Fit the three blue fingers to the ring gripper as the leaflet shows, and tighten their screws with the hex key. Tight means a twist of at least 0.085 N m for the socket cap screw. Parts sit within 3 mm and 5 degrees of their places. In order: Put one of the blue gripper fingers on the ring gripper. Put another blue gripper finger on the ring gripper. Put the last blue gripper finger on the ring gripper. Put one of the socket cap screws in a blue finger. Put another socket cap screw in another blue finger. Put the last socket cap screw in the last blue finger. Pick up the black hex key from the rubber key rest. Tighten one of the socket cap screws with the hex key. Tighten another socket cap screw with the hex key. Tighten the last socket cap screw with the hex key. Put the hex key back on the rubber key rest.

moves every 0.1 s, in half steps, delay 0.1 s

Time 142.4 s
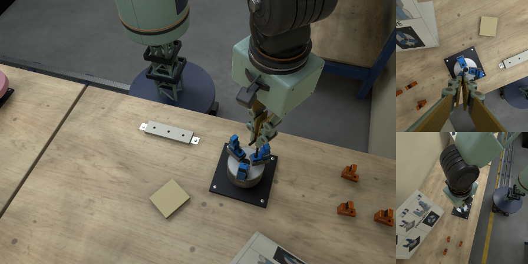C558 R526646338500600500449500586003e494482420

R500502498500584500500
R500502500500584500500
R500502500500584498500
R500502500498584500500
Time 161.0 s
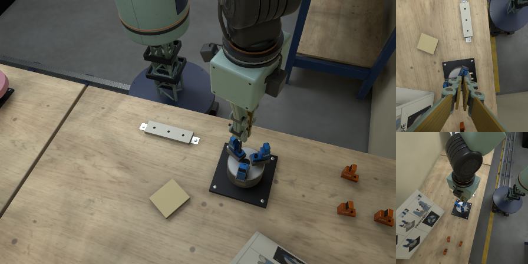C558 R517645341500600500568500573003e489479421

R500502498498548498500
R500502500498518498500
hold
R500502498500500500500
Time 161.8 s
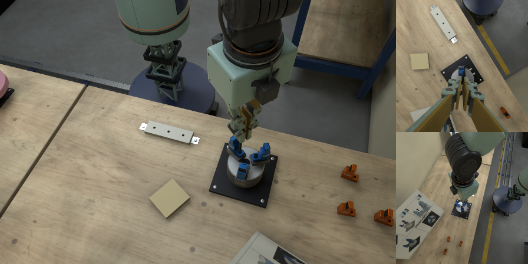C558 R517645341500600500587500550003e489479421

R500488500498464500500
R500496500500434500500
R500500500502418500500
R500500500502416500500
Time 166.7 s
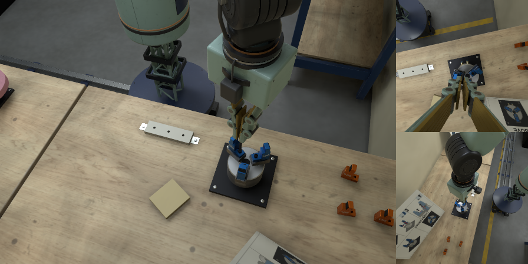C558 R517645341500600500567500426003e489479421

R500502500500584500500
R500502500500584500500
R500502500500584500500
R500502498500584500500
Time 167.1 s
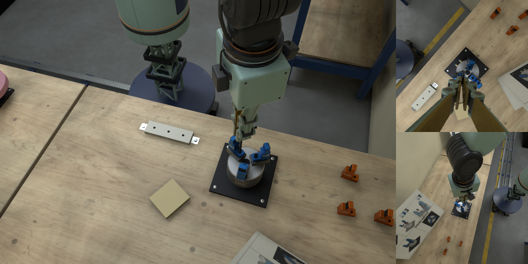C558 R517645341500600500512500401003e489479421

R500502500500584498500
R500502500500584498500
R500502500500584500500
R502502500500584500500
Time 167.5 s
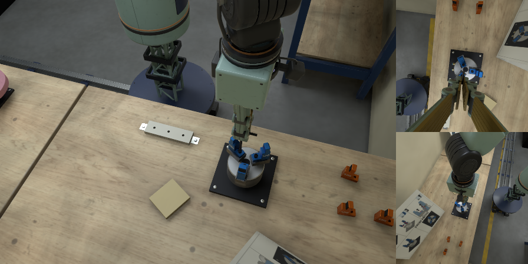C558 R517645341500600500452500412003e488479421

R502502498500584500500
R500502498500584500500
R500502498500584500500
R500502500498584500500
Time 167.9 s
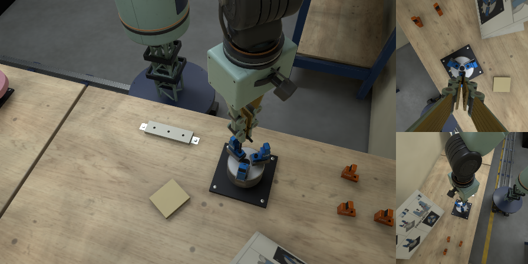C558 R517645341500600501410500456003e489479421

R500502500498584500500
R500502500498584500500
R500502498500584500500
R500502498500584500500
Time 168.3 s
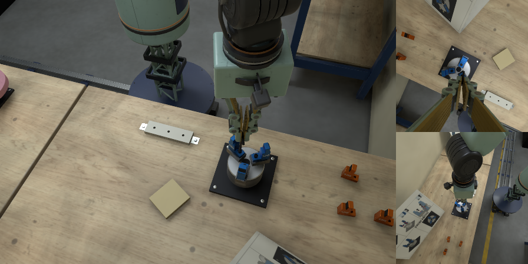C558 R517645341500600500401500516003e489479421

R500502500500582500500
R500502500498584500500
R500502500498584500500
R500502500500584500500
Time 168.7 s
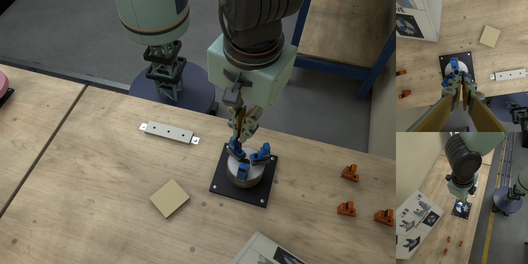C558 R517645341500600500428500570003e489479421

R500502498500584498500
R500502500500584498500
R500502500500584500500
R500502500500584500500
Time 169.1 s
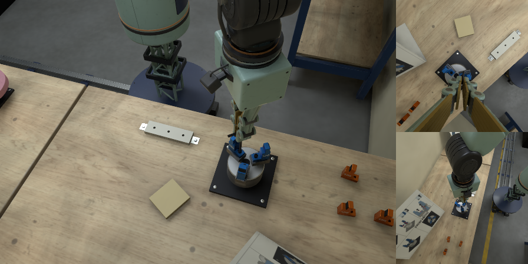C558 R517645341500600500482500598003e489479421

R500502500500584500500
R500502500498584498500
R500502500500584498500
R500502498500584500500
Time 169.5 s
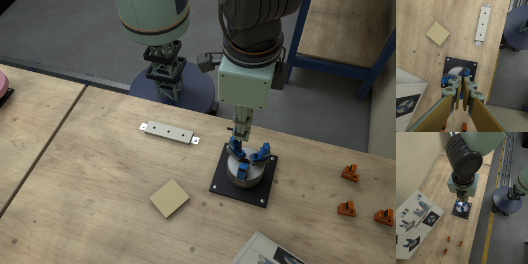C558 R517645341500600500542500591003e488479421

R502502498500584500500
R502502500500578500500
R500502500498550500500
hold
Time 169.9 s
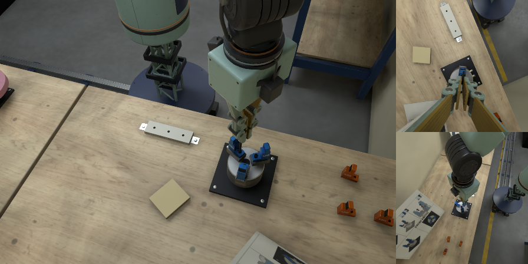C558 R517646341500600500585500553003e489479421

hold
hold
R500494498
R500490500500494500500
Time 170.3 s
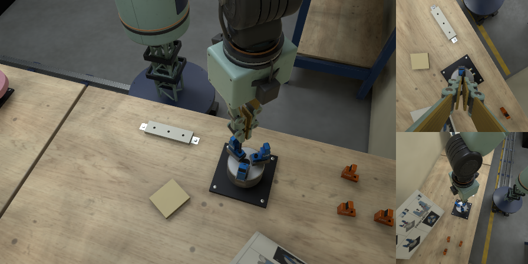C558 R517645341500600500586500550003e489479421

R500490500500464500500
R500496500498434500500
R500500500500418500500
R500500500500416500500
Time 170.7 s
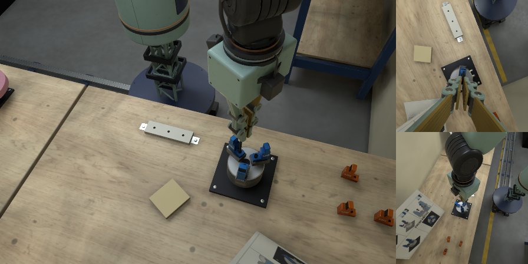C558 R517644341500600499566501575003e489478422

R500500500500414500500
R500500500500416500500
R500498500500416500500
R500500500502416500500
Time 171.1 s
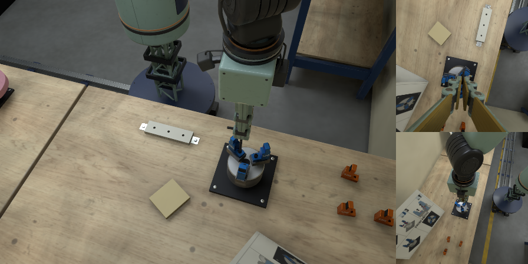C558 R517644341500600499510501599003e488478422

R500500500502416500500
R500500500500414500500
R500500500500414500500
R500500500500416500500
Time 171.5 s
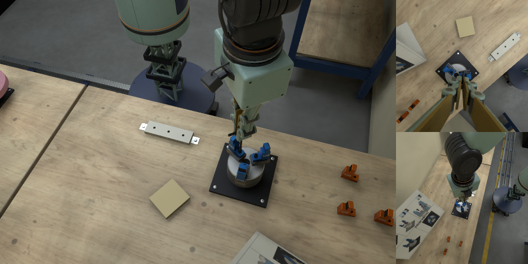C558 R517644341500600500450500587003e488478422

R500500500500416500500
R500500500500414500500
R500500500500414500500
R500500500500416500500
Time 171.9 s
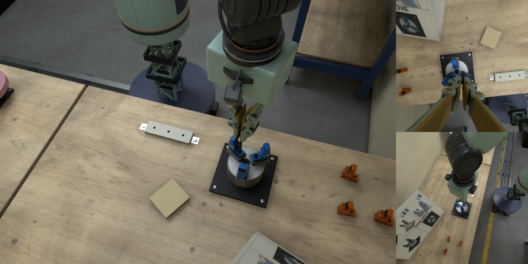C558 R517644341500600500409500541003e488478422

R500500500500416500500
R500498500500416500500
R500500500500416500500
R500500500500416500500
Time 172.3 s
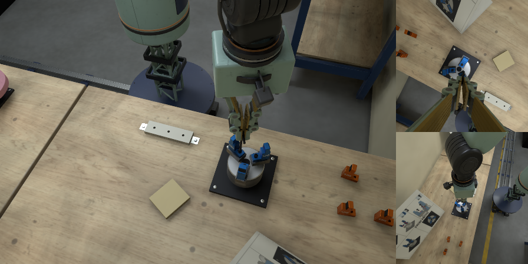C558 R517644341500600500402500480003e488478422

R500500500500414500500
R500500500500414500500
R500500500500414500500
R500500500500416500500
